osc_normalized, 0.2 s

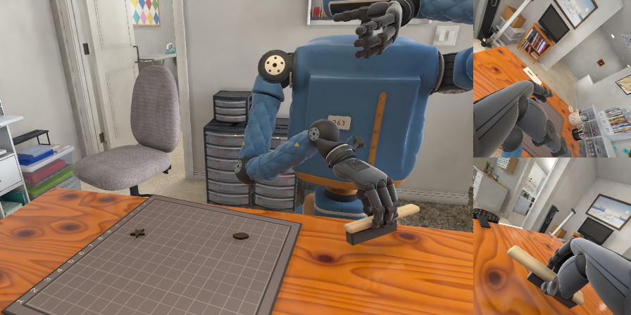R 511 21 77, 25 31 -92, 78 50 38, 21, tips 17 22 124, 25 60 124, 6 59 125, -14 61 121. L 382 -73 446, 28 -94 -18, -89 -33 32, 96, tips 17 13 122, 29 -106 123, 6 -107 125, -18 -107 121. Camera 1127 -145 443, -90 -21 -37, -22 98 -1

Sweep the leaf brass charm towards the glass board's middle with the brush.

[0.011, -0.169, -0.001, -0.001, 0.014, -0.219, 0.87, 0.000, 0.000, 0.000, 0.000, 0.000, 0.000, 0.000, 0.000, 0.000, 0.000, 0.000, 0.000, 0.000, 0.000, 0.000, 0.000, 0.000, 0.000, -1.00, 0.000, 0.000, 0.000, 0.000, 0.000, 0.000, 0.000, 0.000, 0.000, 0.000, 0.000, 0.000]
